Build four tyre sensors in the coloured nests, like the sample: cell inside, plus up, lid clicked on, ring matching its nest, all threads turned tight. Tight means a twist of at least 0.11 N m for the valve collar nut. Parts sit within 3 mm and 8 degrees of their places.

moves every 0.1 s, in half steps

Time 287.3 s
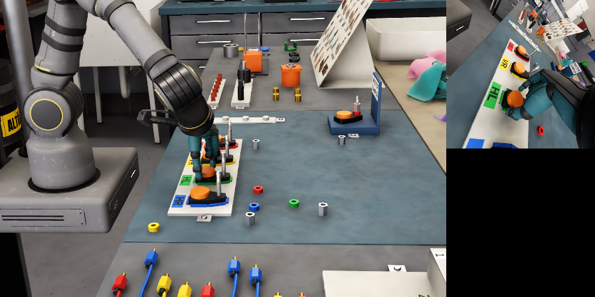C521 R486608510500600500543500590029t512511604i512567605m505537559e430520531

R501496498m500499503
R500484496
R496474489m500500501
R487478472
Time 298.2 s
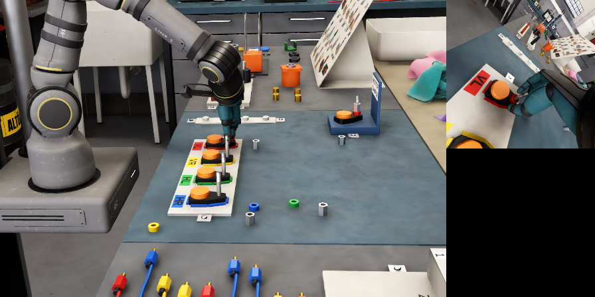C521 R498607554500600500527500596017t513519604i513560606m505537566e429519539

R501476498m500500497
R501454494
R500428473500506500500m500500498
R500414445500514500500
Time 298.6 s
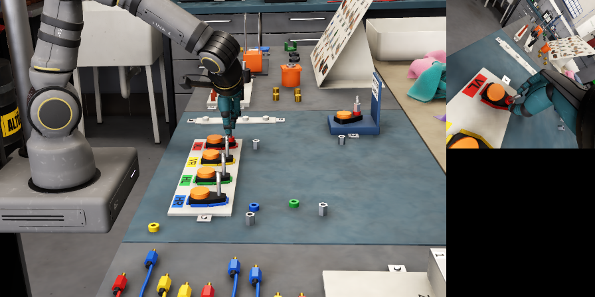C521 R498601553500600500527500596017t513519604i513560606m505537563e426518538

R501434402500526500500
R502464368500536500500
R501490347499542502500
R497498341499546502500
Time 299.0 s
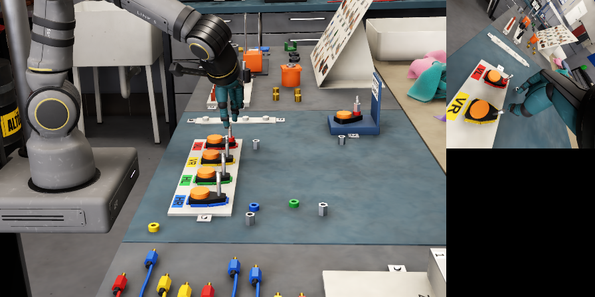C521 R498593533500600500545500589017t513519604i513560606m505537563e422518535

R488500343500548500500
R474500343500550500500
R459500347500552500500
R443500352497554501500
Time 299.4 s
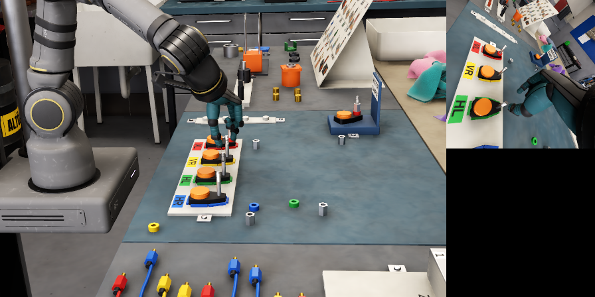C521 R495593506500600501569499573017t513519604i513560606m505537563e423518532

R426500359497556501500
R413500369499556502500
R403498375500556500500
R399504384500554500500
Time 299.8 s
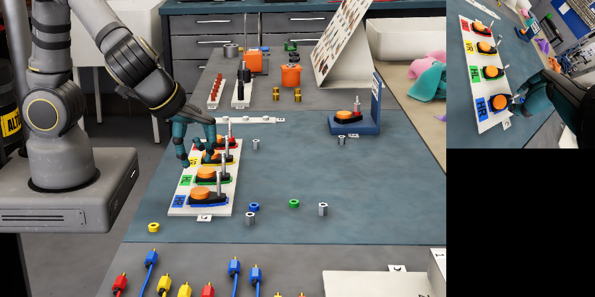C521 R481593483500600501589500546017t513519604i513560606m505537563e419518529

R404522395499550502500e503502490
R419542411499544502500e527506486
R445556440499530502500
R470558465
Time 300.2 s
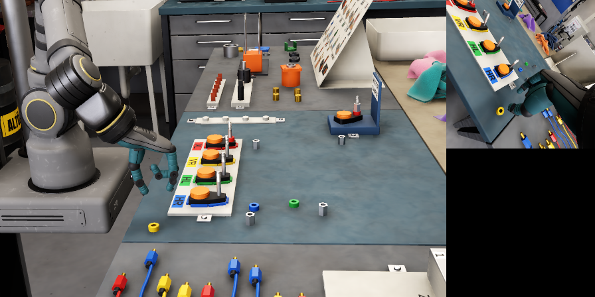C521 R466598467500600501598500521017t513519604i513560606m505537563e422519527

R489542486497506501500
R497522496
hold
hold
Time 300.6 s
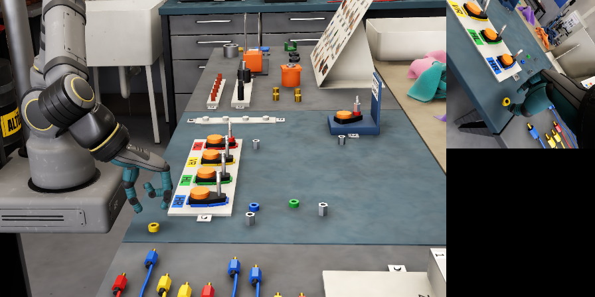C521 R465603466500600500598500518017t513519604i513560606m505537563e426520525

hold
R502520501
R500540500
R500550500
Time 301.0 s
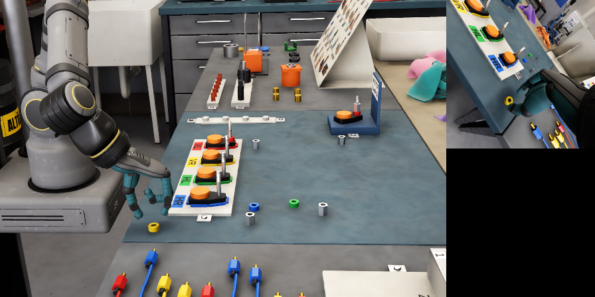C521 R465607466500600500598500519017t513519604i513560606m505537563e427520524

R500544500
R500528500
hold
hold
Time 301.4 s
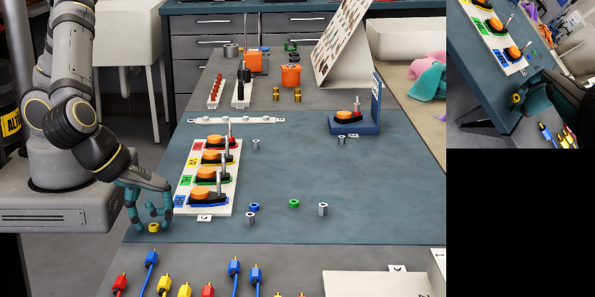C521 R465612466500600500598500518017t513519604i513560606m505537563e431522522

hold
Rt500502500i500496500
Rt500505500i500494500
Ri500494500
Rt500504500i500494500
Rt500504500i500494500
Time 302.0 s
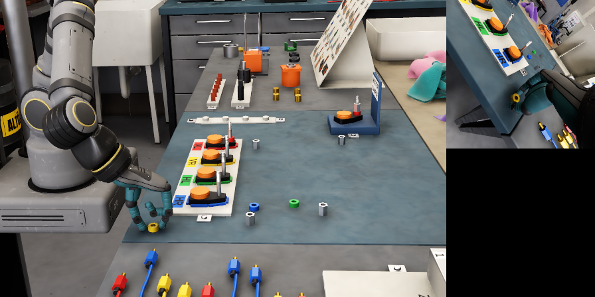C521 R465612466500600500598500518009t513524604i513554606m505537563e431522522

Ri501493500
Rt500504500i501493499
Rt500503499i501495498
Rt501508498i501492497m500500498
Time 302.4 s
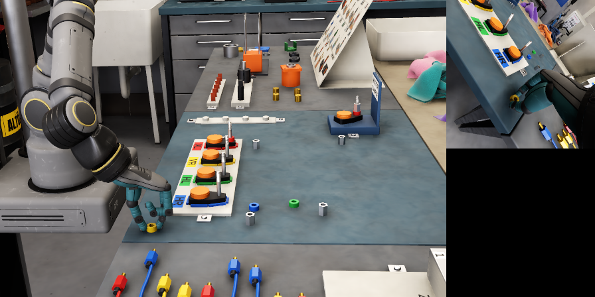C521 R465612466500600500598500518006t513525605i513550606m505537563e431522522

Rt501510497i501491497m500500497
R503498499i501491497
R503478499t501511497i502490497m500500497
R504452502
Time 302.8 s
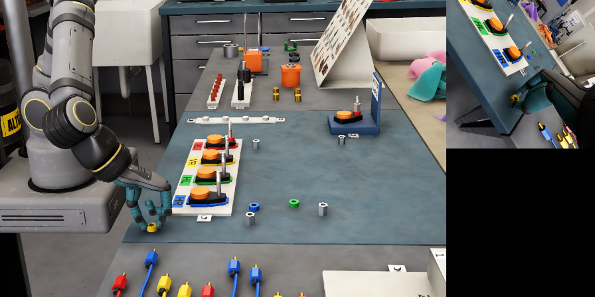C521 R465611466500600500598500519005t513525604i513550606m505537560e430522523

R511414510500494500500t501510497m500500497
R525388526500486500500
R552398554502470501500
R577426584502456501500m500500498
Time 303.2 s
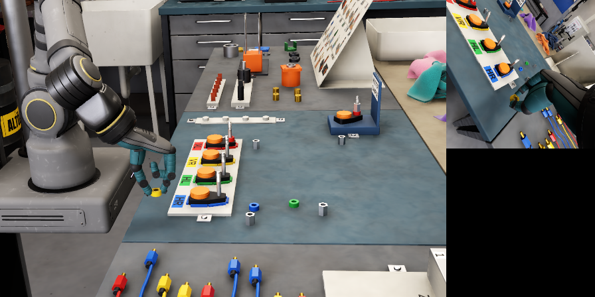C521 R468595470500600500597500526005t513526604i514550606m505537557e420518528

R596462609502444501500
R601484622500438500500
R591496633501436498500m500500498
R577500642501438498500
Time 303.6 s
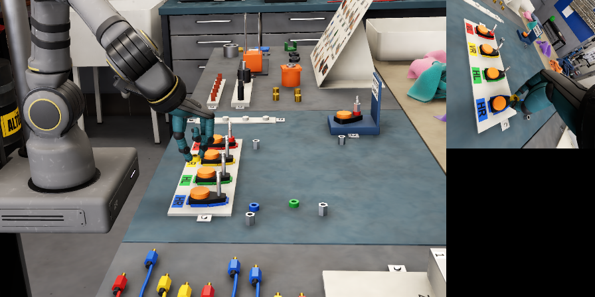C521 R485590489500600499582501557005t513526604i514550606m505537555e420518530

R562500651503442499500
R547500654502444501500m500501498
R536498655502448501500
R527502646501450498500
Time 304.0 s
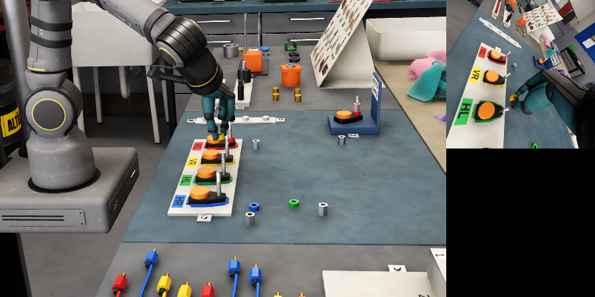C521 R494590516499600500558501581006t513526604i514550606m505538553e420517533

R518516613501464498500
R511528572501476498500
R506526534
hold
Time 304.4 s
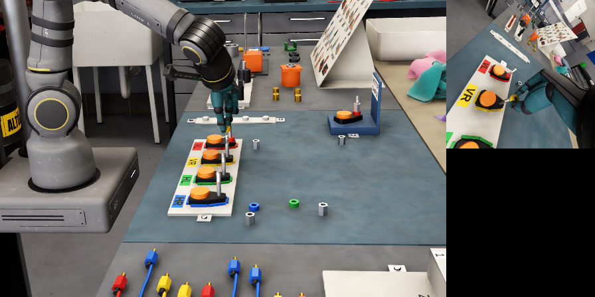C521 R496594531500600499543500590006t513526604i514550606m505538552e421518534

hold
R501500498502500501500
Rt502509497
hold
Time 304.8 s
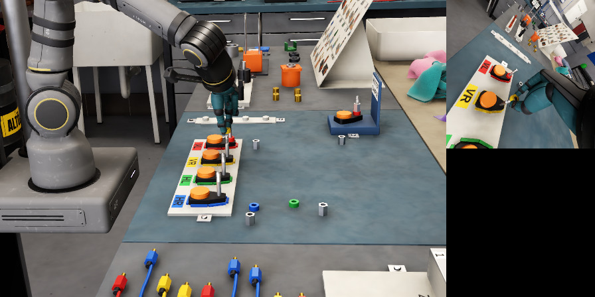C521 R496594532500600500543500590006t513526604i514550606m505538552e422518534

hold
hold
hold
R502506501
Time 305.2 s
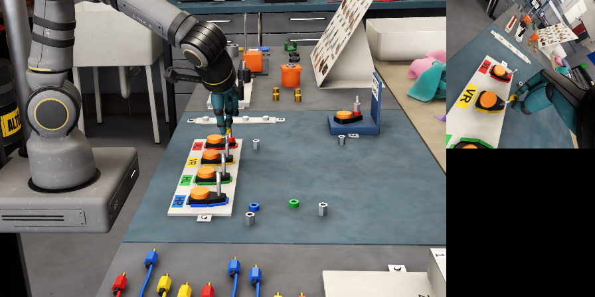C521 R496594532500600500543500590006t514526604i514550606m505538552e422518534

R502512501
R502518501
R502516501
R501512498
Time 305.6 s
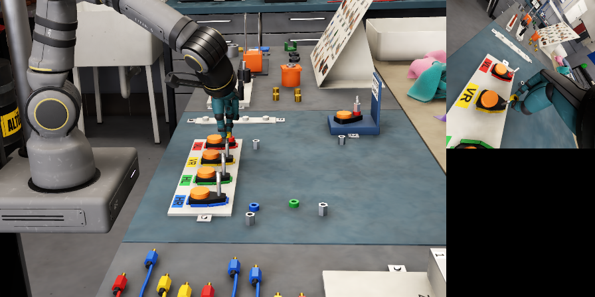C521 R496597532500600500543500590006t514526604i514550606m505538552e423518535

hold
R501502498
hold
hold
R500512500
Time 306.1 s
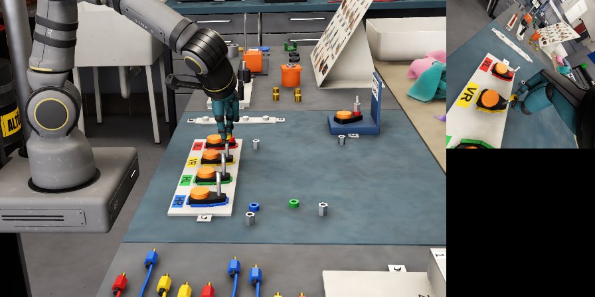C521 R497598532500600500543500590006t514526604i514550606m505538552e423518535

R500526500
R500540500
R501546498
R501540498
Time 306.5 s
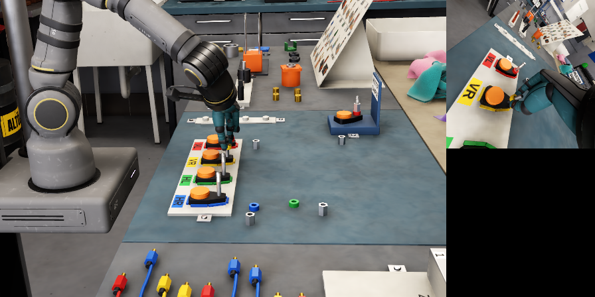C521 R497604532500600500543500590006t514526604i514550606m505538552e426519535

R501532498
R500518500
hold
hold
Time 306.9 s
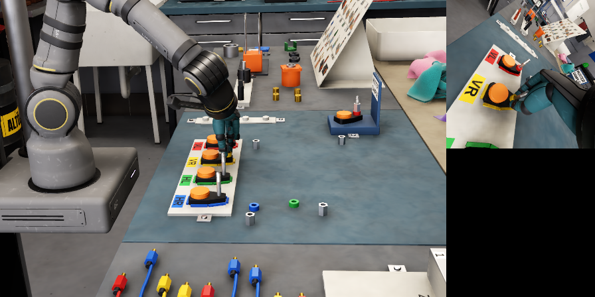C521 R496607532500600500543500590006t514526604i514550606m505538552e429519535

hold
Rt501507498i500492497
Rt500502499i500497499
Rt500499500i500501500
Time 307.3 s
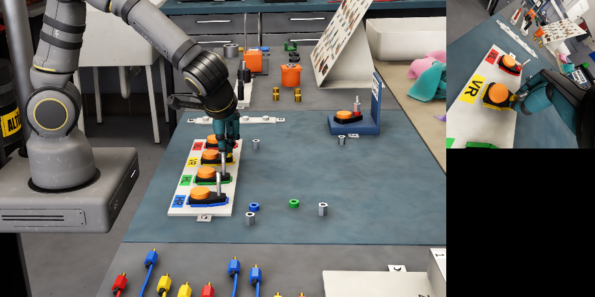C521 R496607532500600500543500590007t514525604i513550606m505538552e429519535

Rt500499500i501502500
Rt500499500i500502500
Rt500498500i500502500
Rt500494500i500507500m500500502
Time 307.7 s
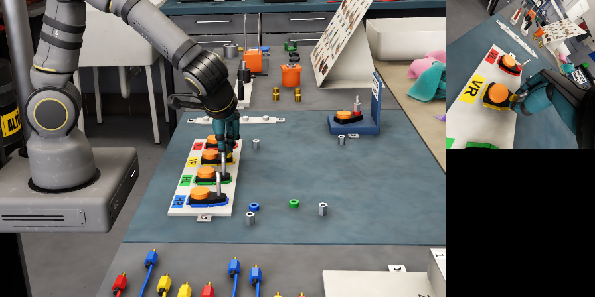C521 R496607532500600500543500590010t514523604i514553606m505538552e429519535

Ri500508499m500497504
Rt499497500m500499506
Ri499503500m500499509
Rm500501508
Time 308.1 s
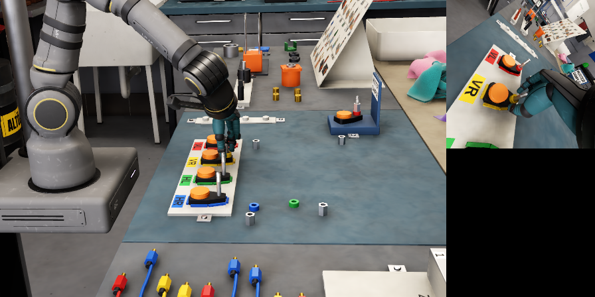C521 R496607532500600500543500590017t513519604i513560605m505536560e429519535

Rm500501507
Rm500501502
Rm500500499
R501494498
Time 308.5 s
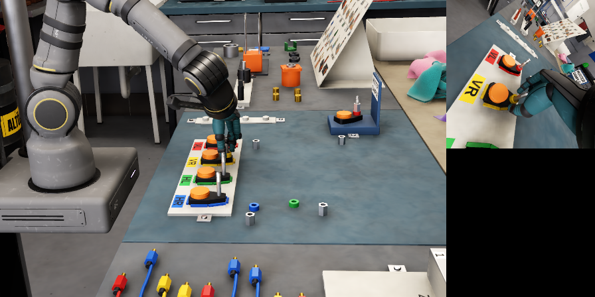C521 R496607532500600500543500590017t513519604i513560606m505537563e429519535

R501474498
R504454493500504500500
R524450460500528500500
R545458422500558500500
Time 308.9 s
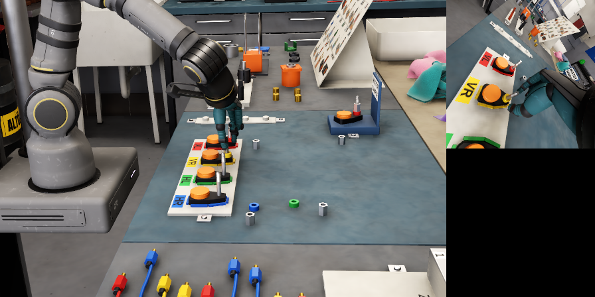C521 R498601528500600500550500586017t513519604i513560606m505537563e426519535

R565476385500586500500e521504499
R575488365500602500500
R582496355500608500500
R583500352498610499500
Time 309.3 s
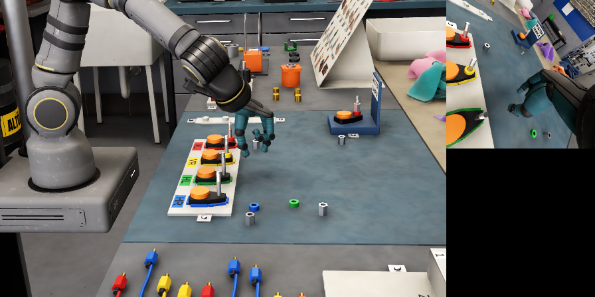C521 R511598506499600501590500544017t513519604i513560606m505537563e431520534

R580502354498608499500
R575506365498602499500
R557520397499578497500
R537534433499550497500
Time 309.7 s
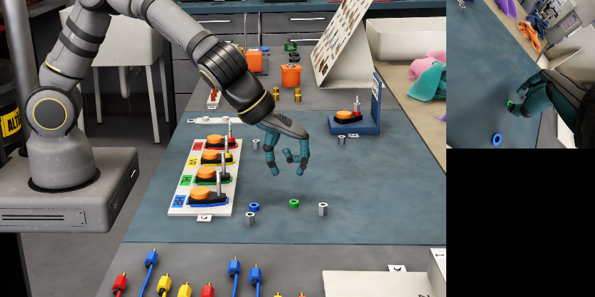C521 R523600485499600501600501491017t513519604i513560606m505537563e443525534

R518530467496526498500
hold
R502506496498504499500
hold
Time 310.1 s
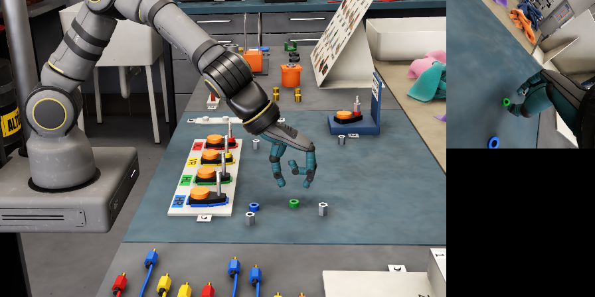C521 R524603482500600500599500484017t513519604i513560606m505537563e446527534

hold
hold
R500520500
R500538500
R500550500e519514498
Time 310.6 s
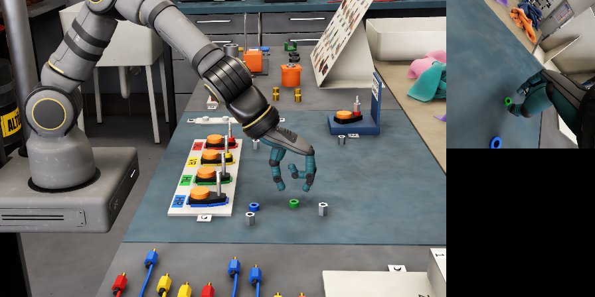C521 R524606482500600500599500484017t513519604i513560606m505537563e447528534

R500544500
R500528500
R500514500
hold
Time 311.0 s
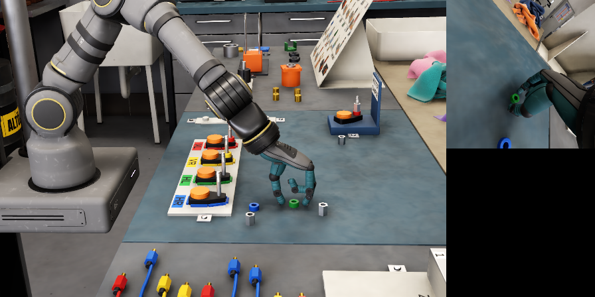C521 R524612482500600500599500484017t513519604i513560606m505537563e449530534

hold
hold
Rt500504501i500494500
hold
Rt500504500i500494500
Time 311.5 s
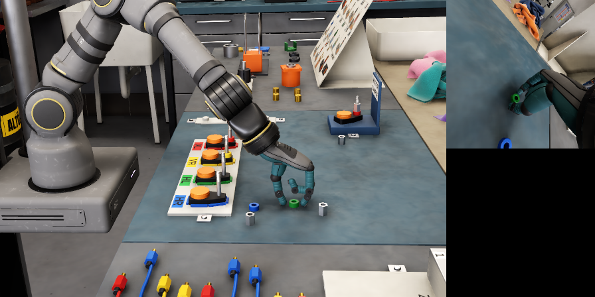C521 R524612483500600500599500484012t513521605i513556606m505537562e449530534

Rt500506500i500493500
Ri501493500
Rt500505500i501493500
Rt500501499i501496499
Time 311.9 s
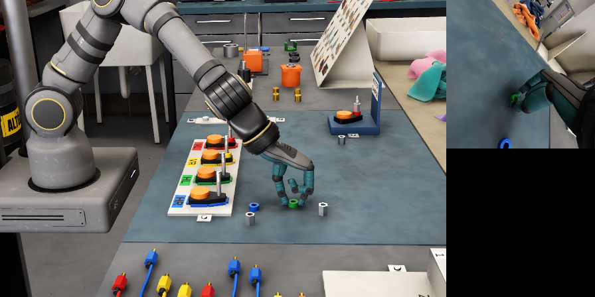C521 R524612483500600500599500484006t513525605i513551607m505537562e449530534

Rt500505498i501493497m500500499
Rt501510497i502489496m500500497
Rt501512497
R501490498i501491497m500500497
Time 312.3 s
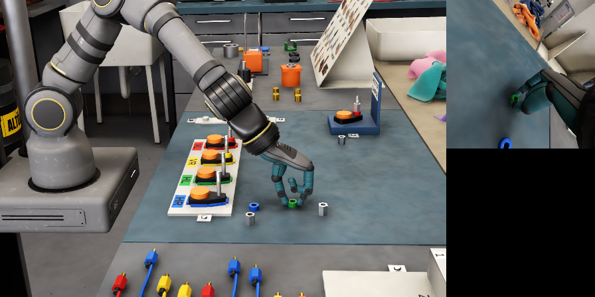C521 R524612483500600500599500484005t513526604i514550606m505537560e449530534

R500470500m500500497
R498438504500496500500t501510497i501490497
R491404509500490500500m500500497
R470394525500472500500
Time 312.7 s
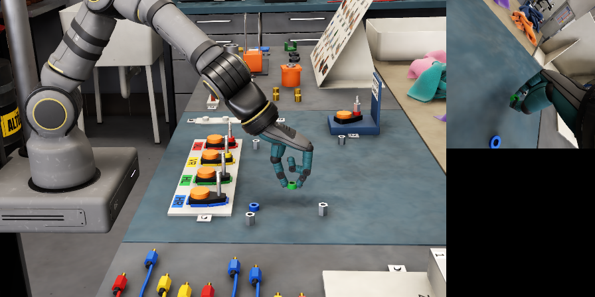C521 R523601484500600500599500487005t513526604i513550606m505537557e446527535

R441406549500448500500
R414436572500424500500m500500498
R397466588502408501500
R392486594501402503500
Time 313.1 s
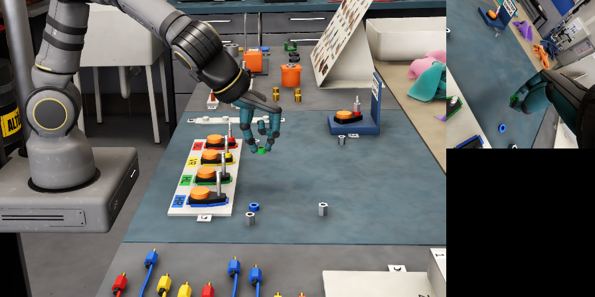C521 R509591496501600500595500530005t513526604i513550606m505537555e430520533

R395498593501402503500m500501498
R413508578502418501500
R441524553502444501500
R469528527502470501500
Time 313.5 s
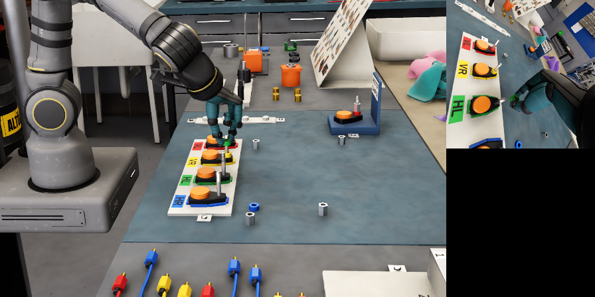C521 R495592508501600500573500568005t513526604i513550606m505538553e420517532

R488522512
hold
hold
hold
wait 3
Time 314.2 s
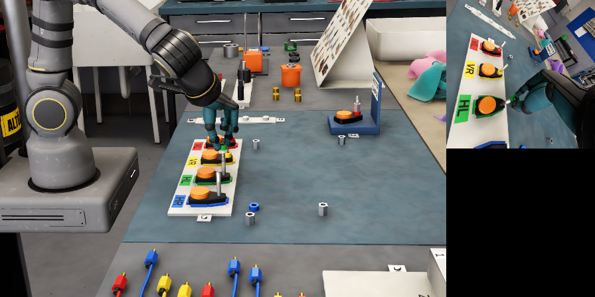C521 R494594509500600500571500570005t513526604i513550606m505538553e421518532

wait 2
R502506501
R502512501
R502518501
R502518501
